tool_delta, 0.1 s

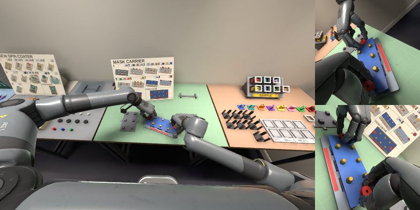R 108 575 290, -1 100 0, -30 0 95, 18, tips 17 30 123, 25 64 125, 6 64 124, -13 40 59. L -58 576 355, 0 100 0, -99 0 15, 17, tips 17 -30 122, 25 -65 125, 6 -64 124, -13 -41 59. Base. Camera 619, 0 78 62, 100 0 0

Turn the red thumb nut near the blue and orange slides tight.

R501500499500499539485t501505499i500495499m500496499r500501499 L499500499500501539485t501490498i499507498m500504499r500499498 B500500500
